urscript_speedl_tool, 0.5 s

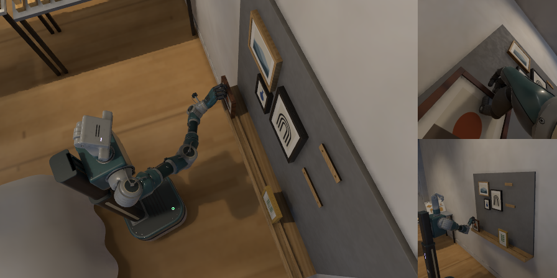R 10 1424 864, 96 8 28, 4 -99 13, 15, tips 17 26 106, 17 68 107, 7 43 74, -10 40 66, -22 39 60. Base. Camera 2326, -6 92 38, 100 7 0

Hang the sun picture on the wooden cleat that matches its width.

speedl(in_tool([-0.002, 0.000, 0.001, 0.00, 0.00, 0.00]), a=5)
rq_move(236)
set_thumb([0.001, 0.011, 0.000])
set_index([0.000, -0.010, 0.000])
set_middle([0.000, 0.000, 0.000])
set_ring([0.000, 0.000, 0.000])
set_little([0.000, 0.000, 0.000])
set_base([0.000, 0.000, 0.000])
